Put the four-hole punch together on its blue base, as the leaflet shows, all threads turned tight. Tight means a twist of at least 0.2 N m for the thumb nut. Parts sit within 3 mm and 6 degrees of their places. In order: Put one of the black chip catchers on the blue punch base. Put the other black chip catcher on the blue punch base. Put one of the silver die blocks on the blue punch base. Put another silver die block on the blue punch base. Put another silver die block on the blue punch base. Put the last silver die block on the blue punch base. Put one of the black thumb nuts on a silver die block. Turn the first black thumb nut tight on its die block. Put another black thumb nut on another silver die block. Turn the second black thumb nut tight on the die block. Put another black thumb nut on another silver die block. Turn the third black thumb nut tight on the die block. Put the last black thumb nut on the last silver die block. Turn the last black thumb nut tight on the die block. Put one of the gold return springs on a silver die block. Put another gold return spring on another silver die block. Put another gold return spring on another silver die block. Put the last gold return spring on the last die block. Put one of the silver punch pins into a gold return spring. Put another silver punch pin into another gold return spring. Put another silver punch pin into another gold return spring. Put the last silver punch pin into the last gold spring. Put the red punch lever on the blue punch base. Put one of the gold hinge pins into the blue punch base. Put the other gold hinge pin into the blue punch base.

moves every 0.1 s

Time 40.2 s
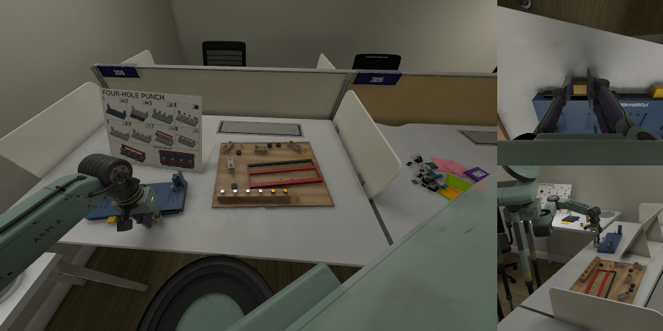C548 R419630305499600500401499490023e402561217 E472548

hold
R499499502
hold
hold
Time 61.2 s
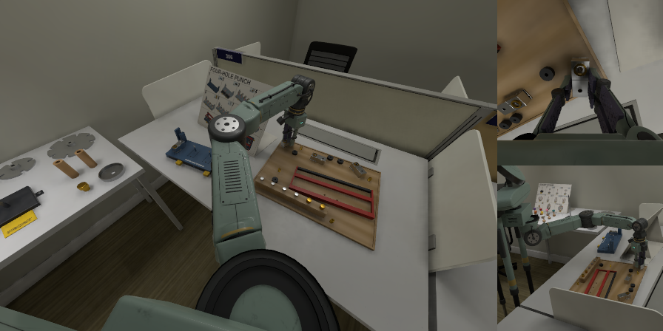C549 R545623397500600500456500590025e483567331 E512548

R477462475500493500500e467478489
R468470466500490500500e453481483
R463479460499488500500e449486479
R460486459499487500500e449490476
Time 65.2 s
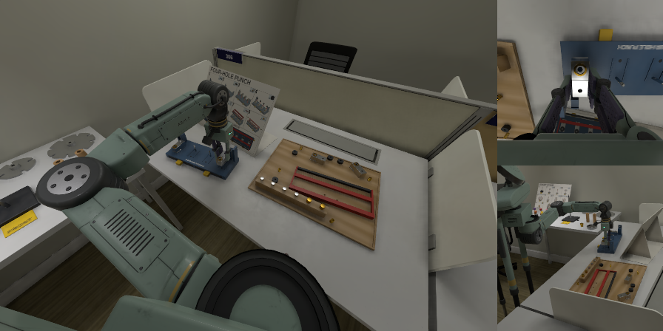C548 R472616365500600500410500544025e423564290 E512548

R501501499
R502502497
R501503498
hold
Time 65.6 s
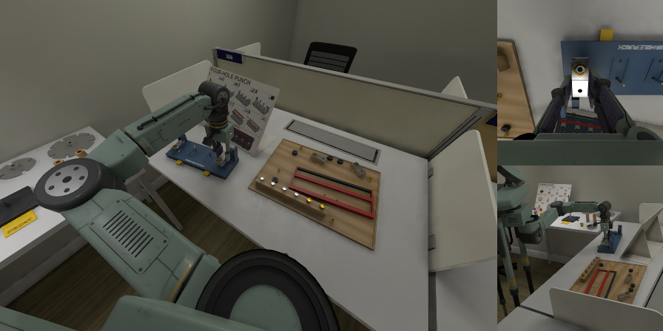C548 R472616365500600501410500544025e422564289 E512548

R500503500499500500500
hold
hold
R500497500e501495500
R500491500e502492501
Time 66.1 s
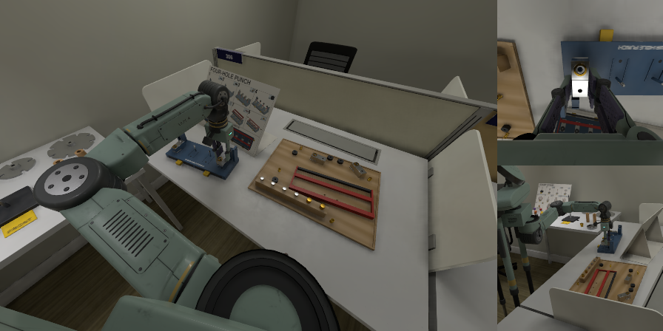C549 R472616365500600501410500544025e423563289 E512548

R500487500e502492501
R500488500e501494500
R500493500
hold
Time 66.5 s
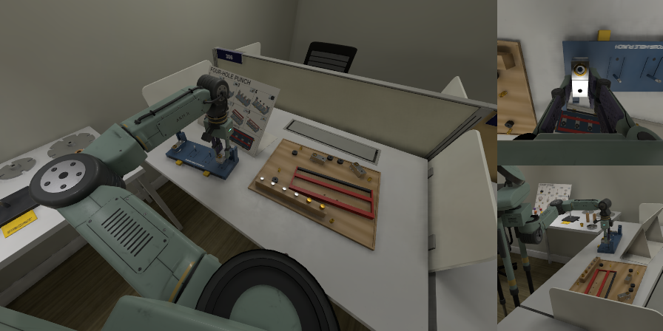C548 R472612365500600500410500544025e423561289 E512548

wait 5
R500501500
R499504500499499500500
R499506500
R500506500
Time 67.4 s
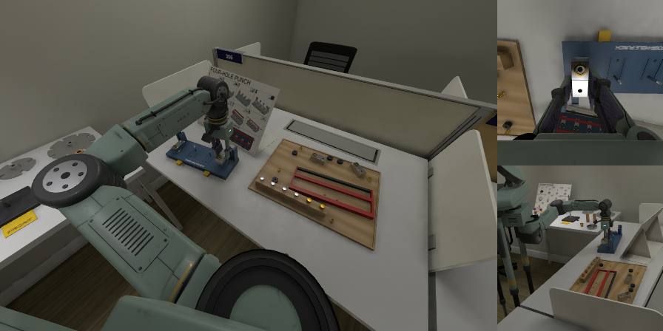C548 R472614365500600500410500543025e423562289 E512548

R502507500
R502507500
R499505499
R497502499
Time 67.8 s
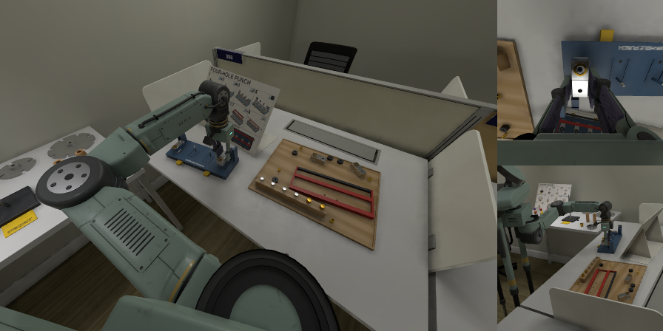C548 R472616365500600500410500543025e423563290 E512548

R497502499
R499502500
hold
hold
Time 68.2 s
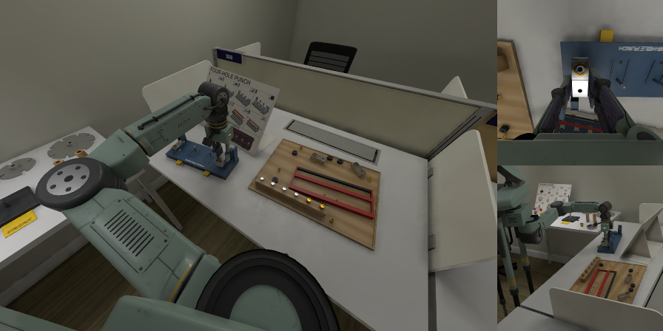C548 R472617365500600500410500543025e423564289 E512548

hold
R500505500
R500510500
R500512500
R500509500e500501500
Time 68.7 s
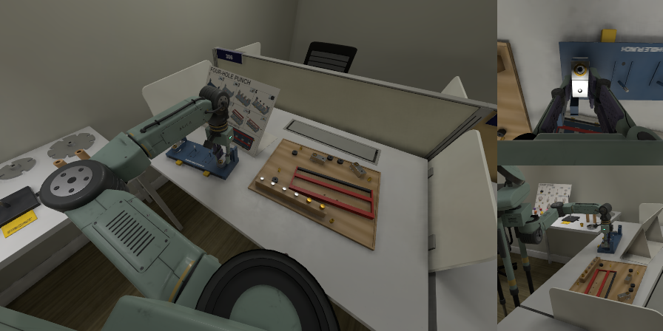C548 R472621365500600500410500543025e422566289 E512548

R500506500
R500504500
hold
hold
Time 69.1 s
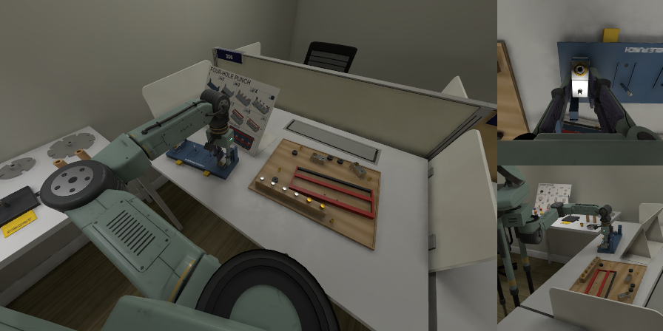C548 R472623365500600500410500543025e422566289 E512548

R500500500
hold
R500501500500500500510
R500501500500500500507
hold
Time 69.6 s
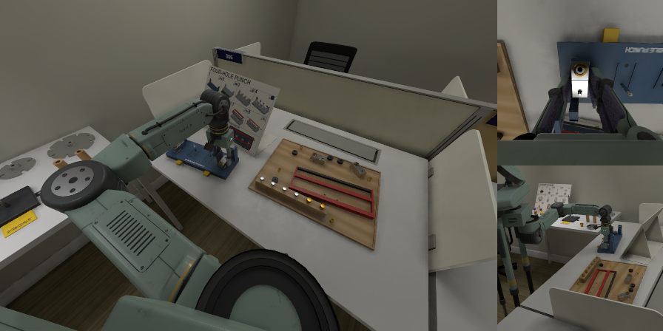C548 R472623365500600500410500543033e422566289 E512548

hold
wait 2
R500485500
R502470500
R510458501e507477505
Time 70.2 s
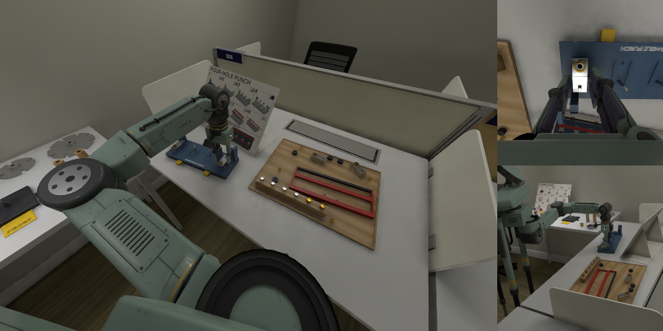C548 R472617365500600500410500543033e423564289 E512548

R520457502500500500503
R527466503500504500500
R529479502500509500500
R527490502500514500500
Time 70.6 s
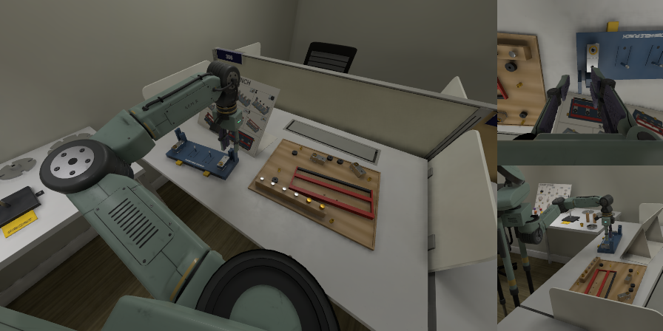C548 R482604366500600500412500548036e428557295 E512548

R526495502500517500500e512495514
R527497503500519500500e512499515
R528498503500520500500e513500516
R531500503500521500500e515502518
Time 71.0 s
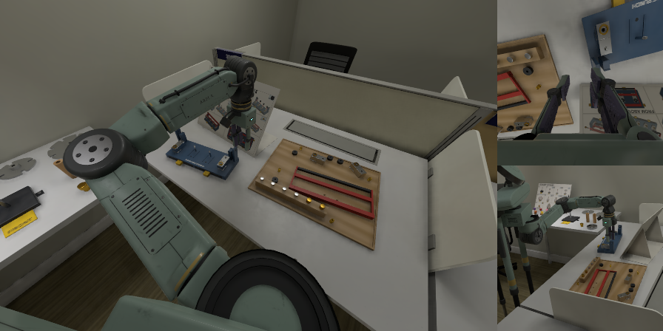C548 R493602366500600500428500570036e433556301 E512548

R532502503500520500500e516502518
R536503503500520500500e518503520
R538504503500520500500e520504521
R539505503500520500500e522504521
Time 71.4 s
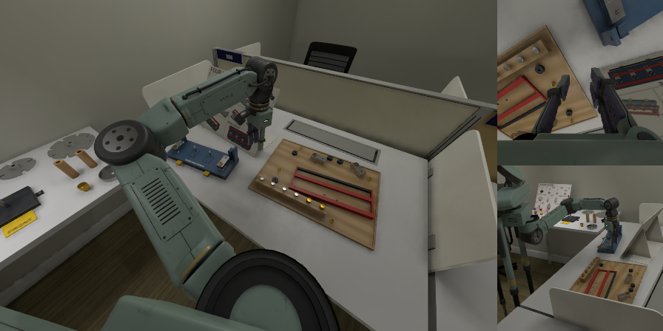C548 R507603368499600500451500587036e440557309 E512548

R540506503500520500500e524504521
R540506504500520500500e524505520
R540506504500520499500e525504519
R540507504500520499500e527505519
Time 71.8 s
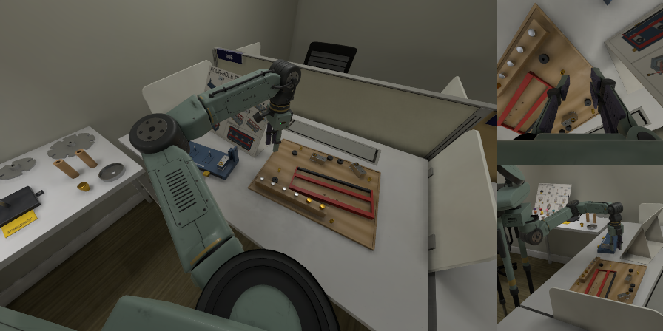C548 R524605369500600500478500597036e451559317 E512548

R541506503500520500500e529504518
R540506503501520500500e531504518
R541506503501520500500e531503516
R540506504500520499500e532503515
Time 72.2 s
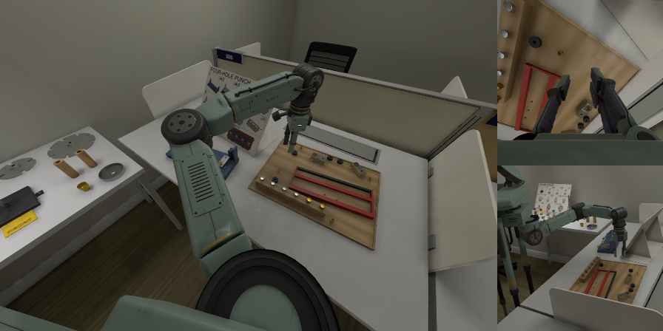C548 R540608370499600500506500600036e464560325 E512548

R540506504500520499500
R540506503501520500500
R541506503501520500500
R539505503500520500500
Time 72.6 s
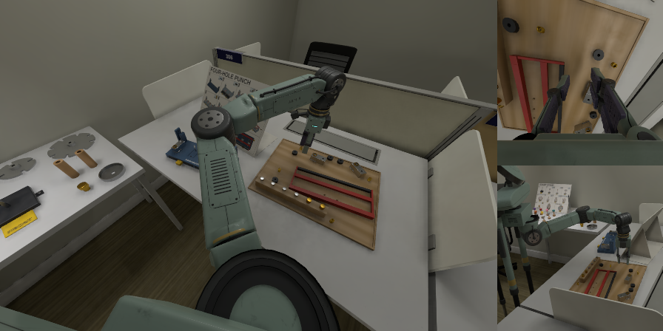C548 R557610371499600500535500594036e478562330 E512548

R536506503500519499500e531503507
R532509503501518499500e527502505
R528511503501515500500
R519515502501509500500
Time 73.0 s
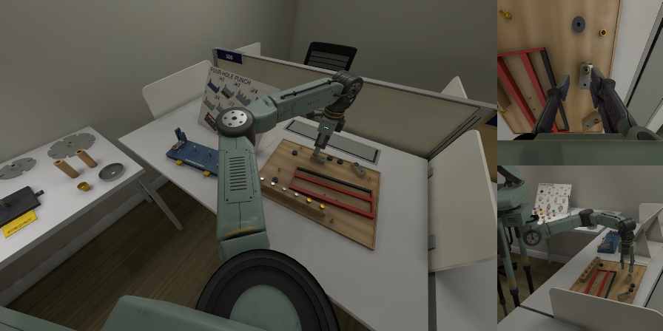C548 R570614372499600500557500582036e491564332 E512548

R511515501
R503511500
R501504500
hold
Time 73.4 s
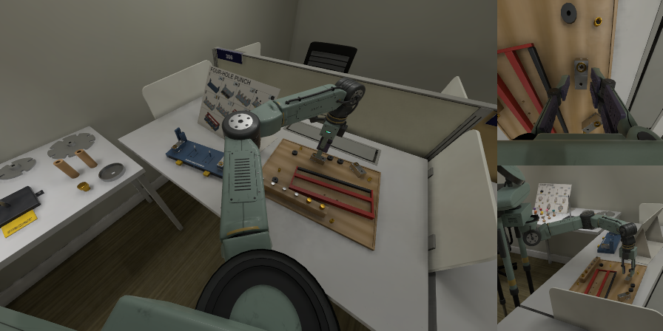C548 R573618372500600500559500581036e493566333 E512548

hold
hold
R501507501
R502515501499501500500
R502520501
